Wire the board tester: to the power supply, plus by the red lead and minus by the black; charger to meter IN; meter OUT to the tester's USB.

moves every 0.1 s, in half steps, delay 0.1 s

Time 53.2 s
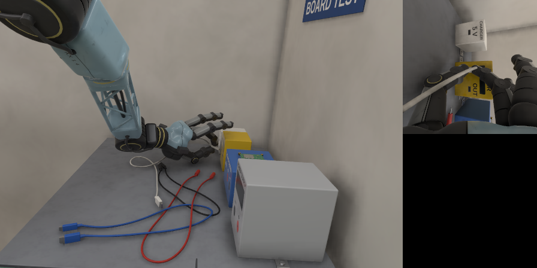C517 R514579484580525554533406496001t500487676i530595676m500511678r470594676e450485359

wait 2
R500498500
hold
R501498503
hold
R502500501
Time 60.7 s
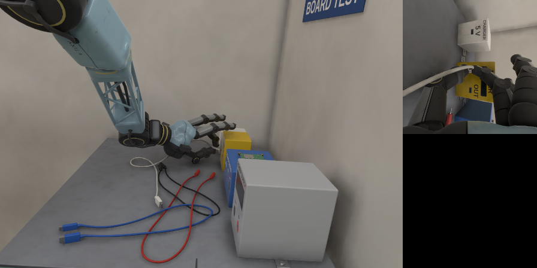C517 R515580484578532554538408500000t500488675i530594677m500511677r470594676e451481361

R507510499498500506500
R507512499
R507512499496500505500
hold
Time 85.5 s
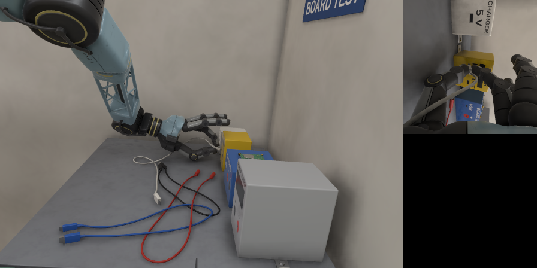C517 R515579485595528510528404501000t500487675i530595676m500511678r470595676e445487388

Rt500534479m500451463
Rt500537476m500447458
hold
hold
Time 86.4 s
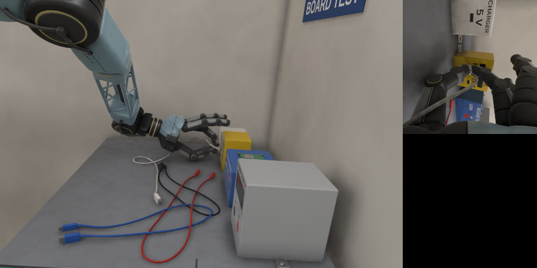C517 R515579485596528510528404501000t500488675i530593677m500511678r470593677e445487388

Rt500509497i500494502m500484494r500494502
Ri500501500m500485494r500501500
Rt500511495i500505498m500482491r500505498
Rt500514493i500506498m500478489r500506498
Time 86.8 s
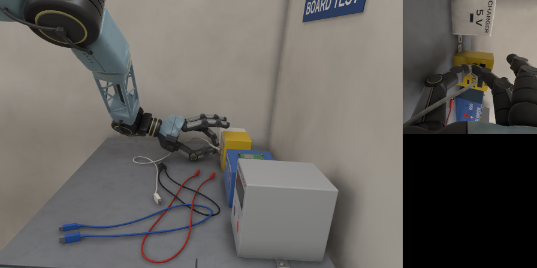C517 R514579485596528510528404501001t500487676i530589679m500511678r470589678e445487388

R502500501t500516493m500475488
Rt500517492i500503499m500473486r500503499
R501500503t500519491m500471484
Rt500514494m500478489
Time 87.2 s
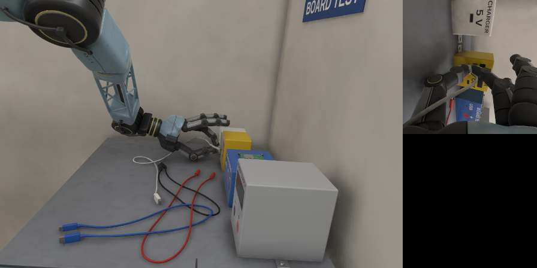C517 R515579485596528510528404501000t500487675i530593677m500511678r470593677e445487388

Rt500512495m500481491r500499500
Rt500509496i500499500m500485493
Rt500511495i500501500m500482492r500501500
Rt500513494m500479490
Rt500515493m500476488
Rt500510496i500499500m500484493r500499500
Rt500508497m500486494
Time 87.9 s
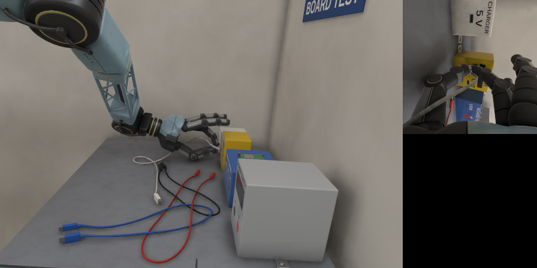C517 R515579485596528510528404501001t500487676i530593677m500511678r470593677e445487388

Rt500509496m500485493
Rt500512495i500501500m500480491r500501500
R499500502t500514493m500477489
R497500501t500516493m500475488
R497500501t500515494m500477489
Rt500509497i500498500m500485494r500498500
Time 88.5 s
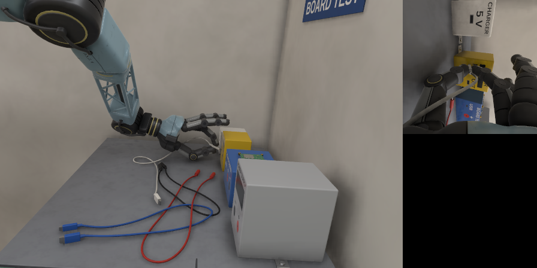C517 R514579486596528510528404501001t500487675i530595677m500511678r470594677e445487389

Ri500499500m500486494r500499500
hold
Rt500509496r500501500
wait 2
R501500498
hold
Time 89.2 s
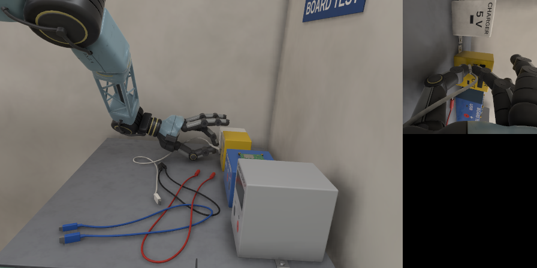C517 R514579486595528510528404501001t500487676i530593677m500511678r470594677e445487388

hold
hold
hold
R499500497t500514494i500503499m500479490r500503498
Rt500518491m500472485r500503499
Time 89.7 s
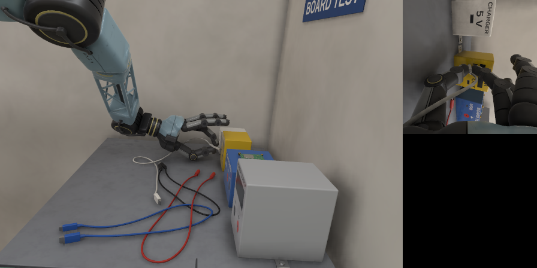C517 R514579485596528510528404501001t500487676i530594677m500511678r470594677e445487388

Ri500502499m500471485r500501499
Rt500518491i500499500
hold
hold
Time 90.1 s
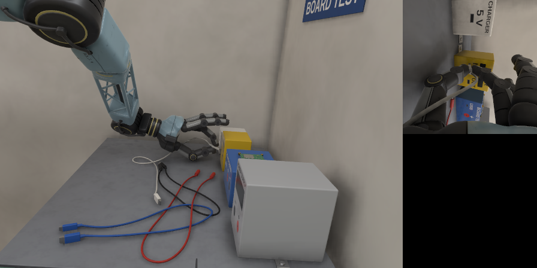C517 R514580485595528510528404501000t500488675i530594676m500511678r470595676e445487388

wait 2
R502500501
hold
R504500501
hold
R504500500
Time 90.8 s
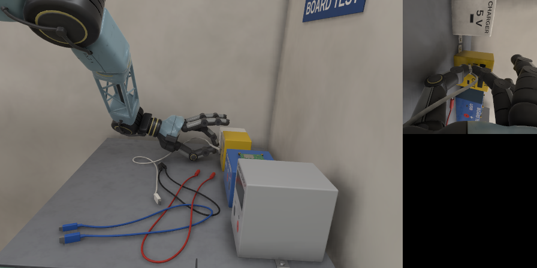C517 R515579485596528510528404501000t500488675i530594676m500511678r470595676e445487388

R504500500t500522489m500466481r500499501
R504500500t500525487m500461476
Rt500529484m500456471
Rt500532481m500452466
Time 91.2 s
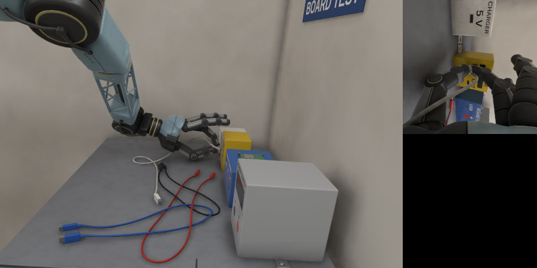C517 R515579485595528510528404501000t500488675i530594676m500511678r470595676e445487388

Rt500535478m500448461
Rt500536476m500446457
Rm500446458
hold
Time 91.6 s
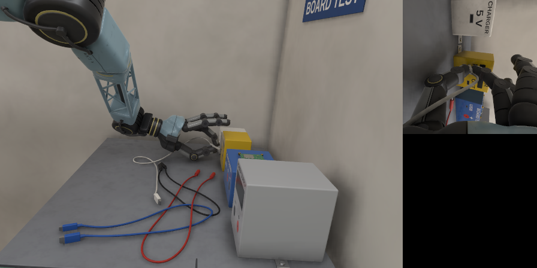C517 R515579485595528510528404501000t500489675i530594676m500511678r470594677e445487388

hold
hold
R503502499501500503500
hold
R503502499
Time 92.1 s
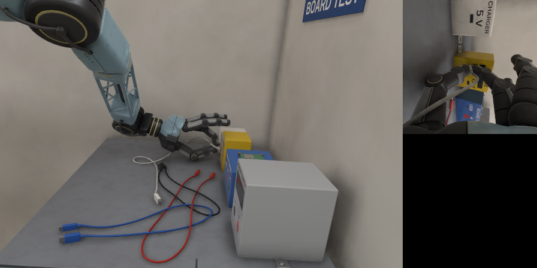C517 R515580485595529510529404500000t500489674i530594676m500511678r470594677e445487388

R502504501499500502500
hold
R503504499
hold
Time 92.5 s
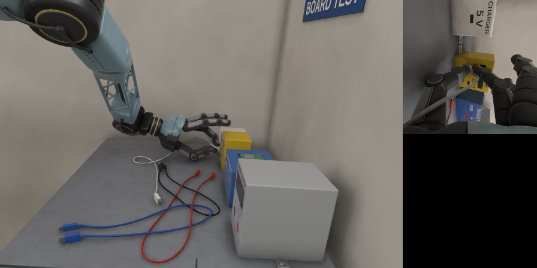C517 R515580486595529510530404500000t500489674i530594676m500512678r470594677e445487388

hold
R503504499499500502500t500531481m500450464
R504506500500500504500t500528484m500454470
R506506500500500506500t500526486m500457473
R507508499500500506500t500524487m500459475
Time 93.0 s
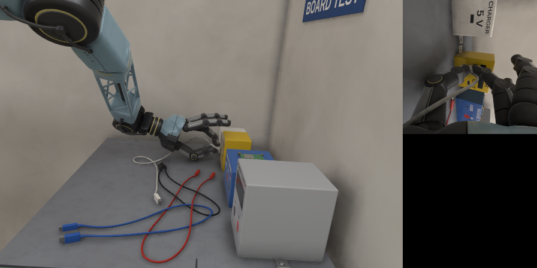C517 R515580486595531510531405500000t500489674i530594676m500512678r470594677e446487388

R507510499500500506500t500523488m500461477
R509510499500500506500t500522488m500462478e502506490
Rt500522489m500463479
Rm500464480
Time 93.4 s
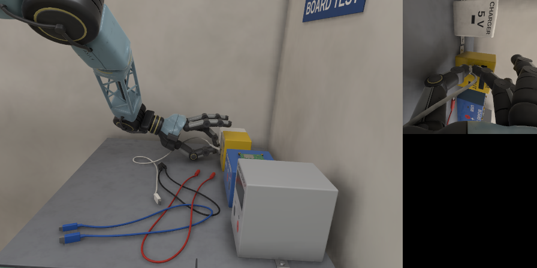C517 R515580486594534510534406500000t500489675i530594676m500512678r470594677e446487387

Rt500521489
Rm500465480
hold
Rm500465481
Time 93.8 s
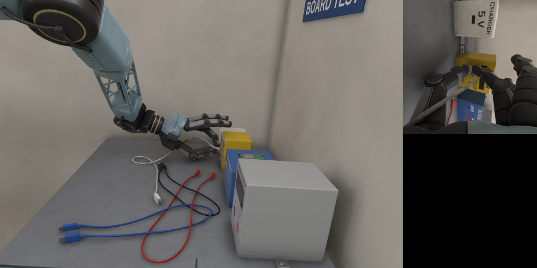C517 R515580486594534510534406500000t500489675i530594676m500512678r470594677e446487387

hold
R510508497499500504500
R510510496
R511510494500500504500
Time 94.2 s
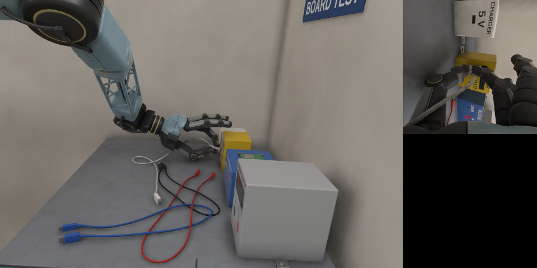C517 R515580486593534510535406501000t500489675i530594676m500512677r470594677e446487386

R513512494500500506500
R515512495
R514514497500500506500
hold
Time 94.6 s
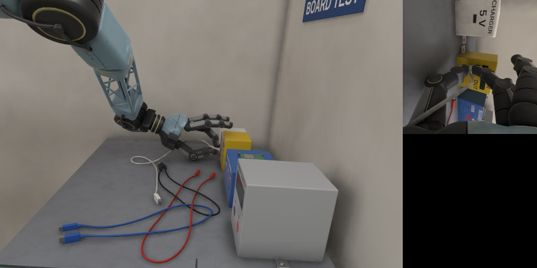C517 R515581485593536511536407501000t500488675i530594676m500512677r470594677e446486386

hold
hold
R515514495
R515516495
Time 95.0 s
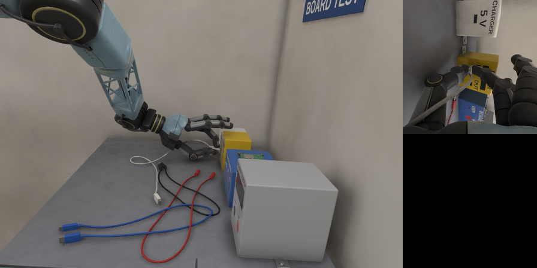C517 R515581486592537511537407501000t500488675i530594676m500512677r470594677e446486385

R515516495499502504500
R517518496
R517518494500500506500
R519518495
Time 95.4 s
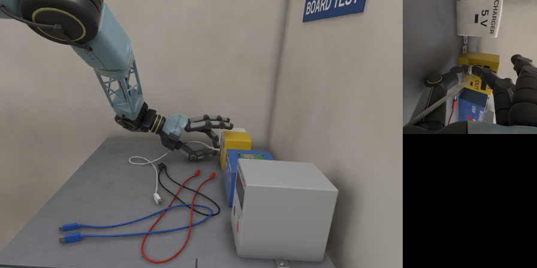C517 R515581486592537510538407501001t500488675i530594676m500512676r470594677e446486385

R519518495
hold
hold
R517518494
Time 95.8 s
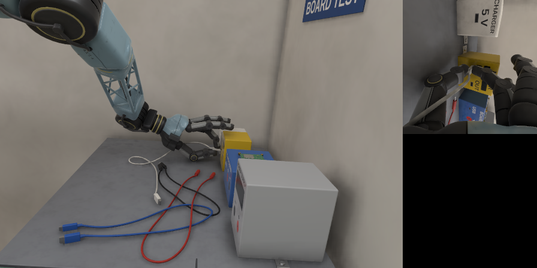C517 R516581485592538511538408501001t500488675i530594676m500512676r470594677e446486385

R519518495498502506500
hold
R521520496500502506500
R524520494
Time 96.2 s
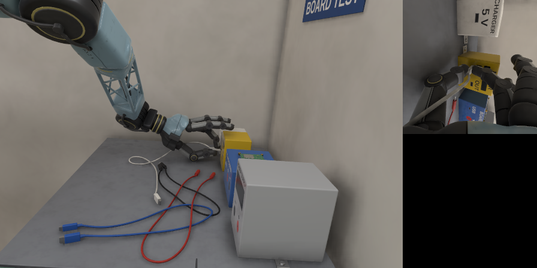C517 R516581485592538510539408501001t500488675i530594676m500513676r470594677e446486385

R524520494500500506500
hold
hold
hold
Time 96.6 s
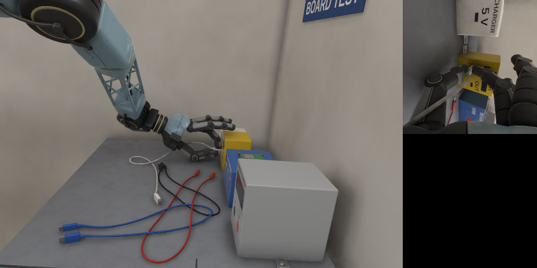C517 R517582485591539511539408501002t500488675i530594676m500513676r470594677e446486385

R515514495t500518491m500469486
R510508497t500516492m500472488
R505506498t500515494m500474490
R503502497t500514494m500476491
R501502496t500513494m500477491
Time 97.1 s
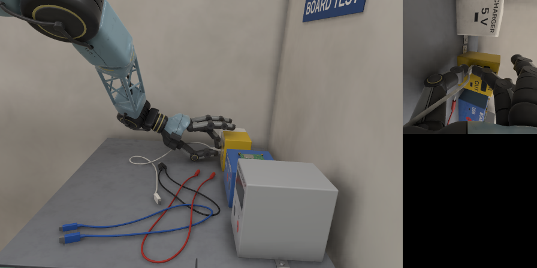C517 R516581485591540511540408501002t500487676i530594676m500512677r470594677e447485384

R499504497t500513494m500479492
hold
Rm500480492
hold
R499506497
Rt500512495
hold
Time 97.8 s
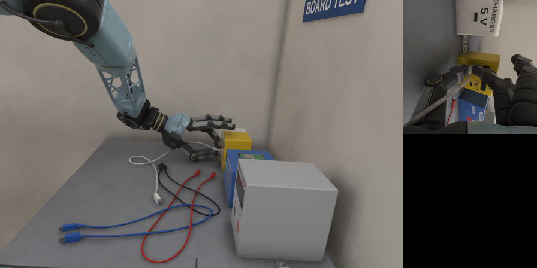C517 R516581485591540511541409501003t500487676i530594676m500512677r470594677e447485384

hold
R496504499m500481493
R494504498
R492504499
R490504498
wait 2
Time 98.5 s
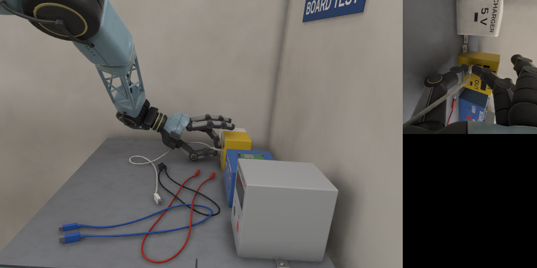C517 R516581485591540510541409501003t500487676i530594676m500513678r470594677e447484384

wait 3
R496502499t500510495i500503499m500482492r500503498
R498500499t500503498i500513493m500490496r500515492
R499500497t500496499i500519489m500500499r500521488
R498500499t500494500i500522486m500504500r500519488
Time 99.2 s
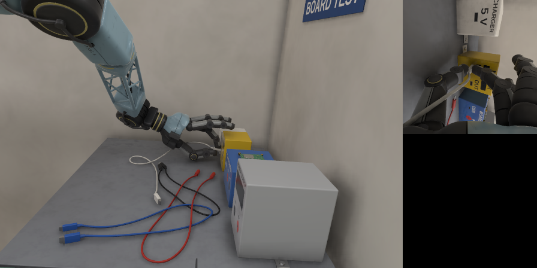C517 R516581485591541510541409501004t500486676i530602673m500513678r470603672e447484384

Rt500495500i500519486m500505500r500516489
Rt500495500m500504500r500512491
Rt500498500m500502500
hold
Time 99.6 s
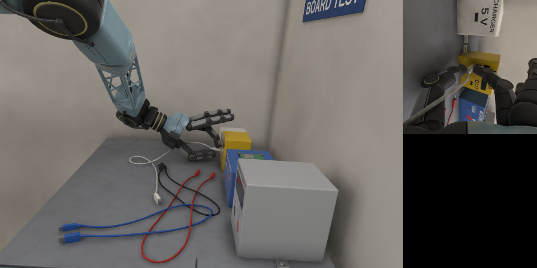C517 R515581485591541510541409501014t500481676i530622659m500517678r470622659e447484384

Rt500501500m500499500
hold
R499500497
R496500488e503502486
R494498476e506500479
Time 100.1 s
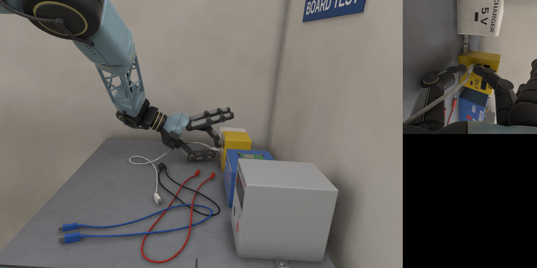C517 R515581485591541510541409501014t500480676i530624657m500517678r470624657e447484384

R488494465e509492471
R480486458e512482459
R467472448e514468454
R458460443501500498500e514458448
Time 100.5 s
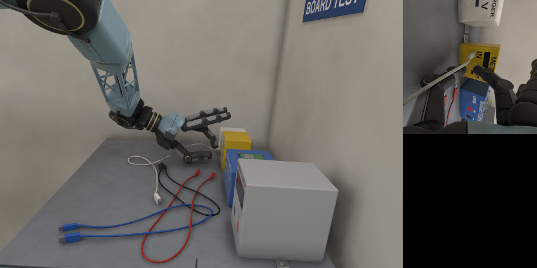C517 R510578475591541511541409501013t500481676i530624657m500517678r470624657e449480375

R462468448506490491500e513474436
R476484458512478485500
R481494462516474483500
R480496464516472483500
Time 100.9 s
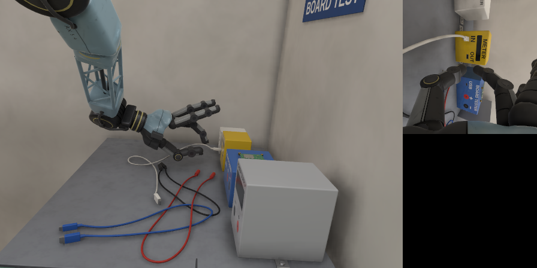C517 R503573466592532525533406499013t500481676i530624657m500517678r470625657e451476361

R479494466512468485500
R481494462511468487500
R482494463511468489500e500496425
R482494465510466491500e498490424
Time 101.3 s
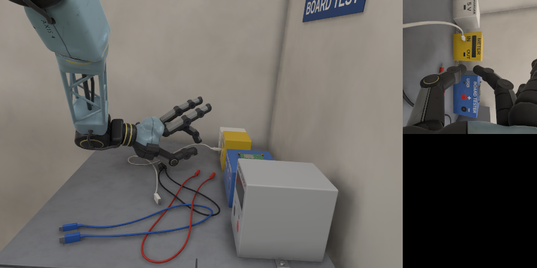C517 R498571459586520547524403497013t500481676i530624657m500517678r470625657e451474346

R482494465509466493500
R482492463507466492500
R482494465507464494500
R482494465503464497500
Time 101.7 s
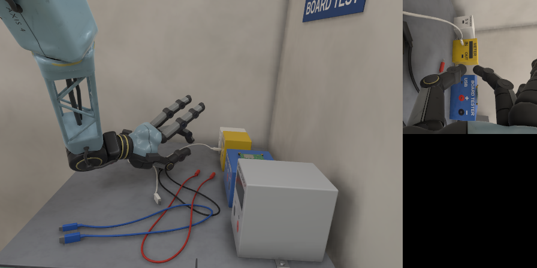C517 R494569452572512568519402497013t500481676i530624657m500517678r470625657e450470333

R484494465501466498500
R484494465501466498500
R484496465498464499500
R484494465496464500500e491460464
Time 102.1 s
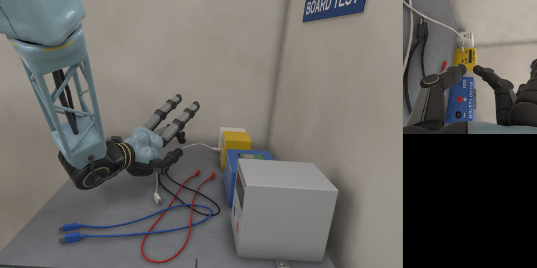C517 R489568445554512584518402502013t500481676i530624657m500517678r470625657e448463323

R485494466493466501500e491458473
R485496466492468503500
R483498467490468504500
R485496468488468504500
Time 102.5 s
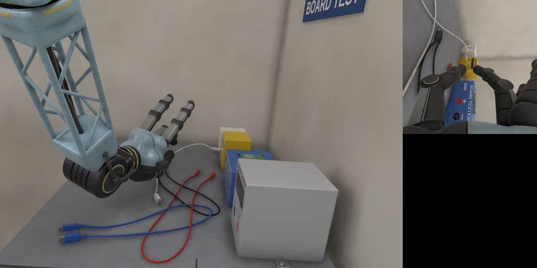C517 R484567438532517593519403512013t500481676i530624657m500517678r470625657e446454319

R485496468486470503500
R485496468486470503500
R484496470484472502500
R486498471481472503500
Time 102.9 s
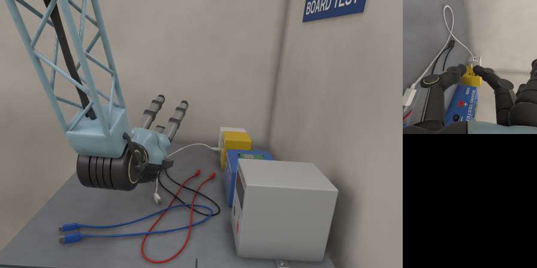C517 R480567430512528595517405526013t500481676i530624657m500517678r470625657e446442324

R483498472480474503500
R483498472480474503500
R483498472478476502500
R484500470478478502500e490454546
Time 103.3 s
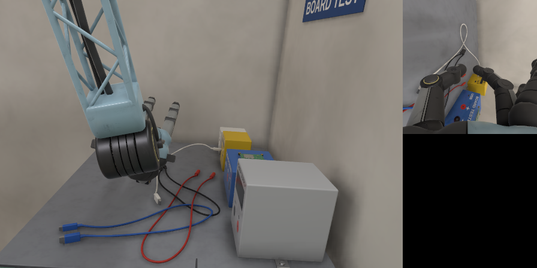C517 R475567424494542591513410542013t500481676i530624657m500517678r470625657e445431334

R483502472476478501500e490458546
R483502472476480501500e489456554
R483502472474482500500e488456558
R481504473474482500500
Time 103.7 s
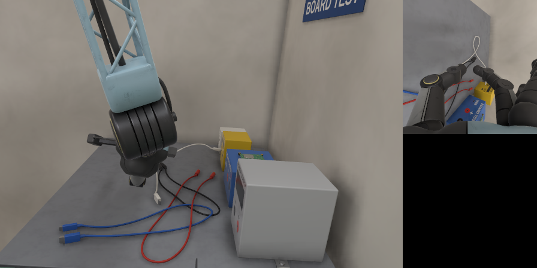C517 R471569417481557580507419559013t500481676i530624657m500517678r470625657e443422343

R481502473475482499500
R482504474474484496500
R482506474474486496500
R481506473474486496500
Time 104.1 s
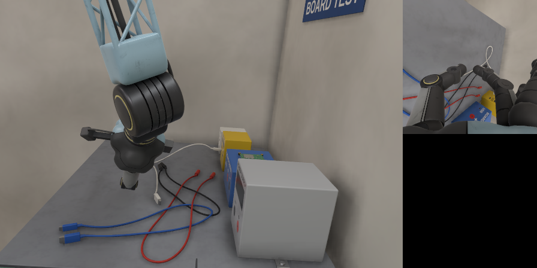C517 R466570410474571566499432573013t500481676i530624657m500517678r470625657e440414355

R479508472472486495500
R481508473473488493500
R480508475474490494500
R479508472474490494500e478474549
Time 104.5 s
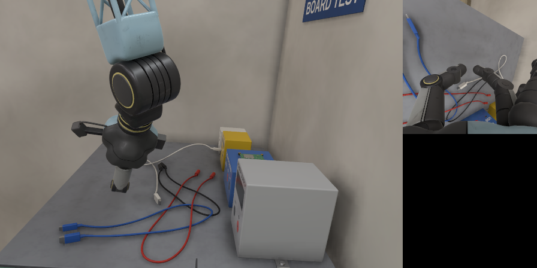C517 R461572404471583549490447584013t500481676i530624657m500517678r470625657e436408366

R479510472473490492500
R478512474476492490500
R478512474476492490500
R480512470476492490500
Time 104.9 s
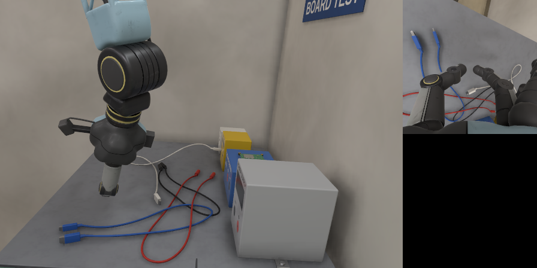C517 R456575397474591531482464591013t500481676i530624657m500517678r470625657e432404376

R479512472477492489500
R479512472479494487500
R477514471479494487500
R477514471481494488500
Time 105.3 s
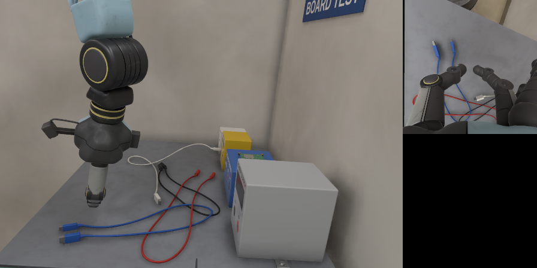C517 R452578390481597515475480595013t500481676i530624657m500517678r470625657e427401386

R477514471482494486500e486494529
R477514471482494486500e488496525
R475516471484496487500e490500524
R478514474485496488500
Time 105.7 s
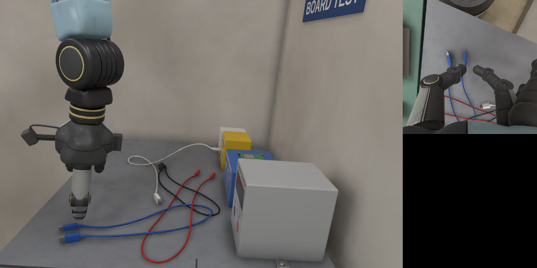C517 R447581384490599502470495595013t500481676i530624657m500517678r470625657e425400391

R487508484
R496502494497498497500
R499500497
hold
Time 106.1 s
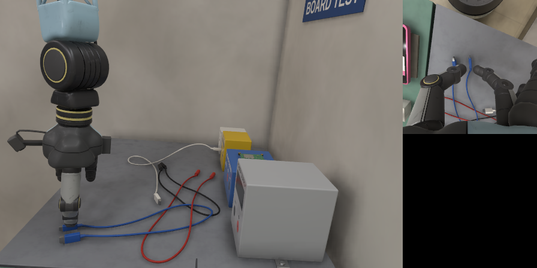C517 R445582381494600498468500595013t500481676i530624657m500517678r470625657e425400392

hold
hold
R501508503498494499500
R500516504498488499500
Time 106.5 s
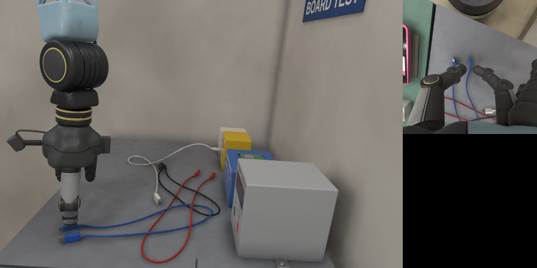C517 R445582381494600498468500595013t500481676i530624657m500517678r470625657e425400392

R500518506498486499500
R499516504498486499500
R499512502
R501508503
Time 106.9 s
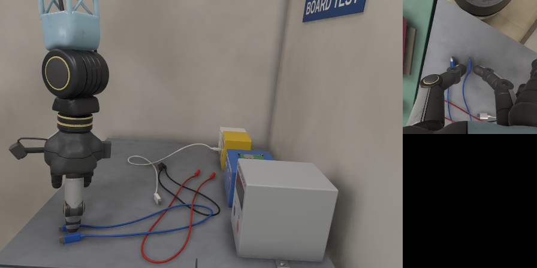C517 R445586382494600496458501591013t500481676i530624657m500517678r470625657e426404395

hold
R500502500
hold
hold
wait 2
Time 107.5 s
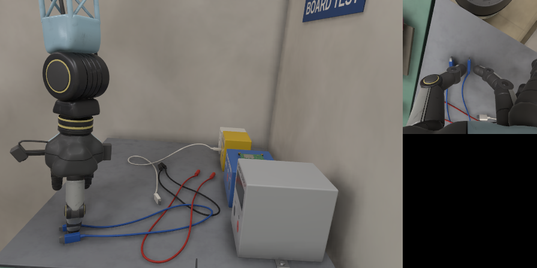C517 R445587383494600496458501591013t500481676i530624657m500517678r470625657e427404394

R500504500
R500506500
R500506500
R500500500
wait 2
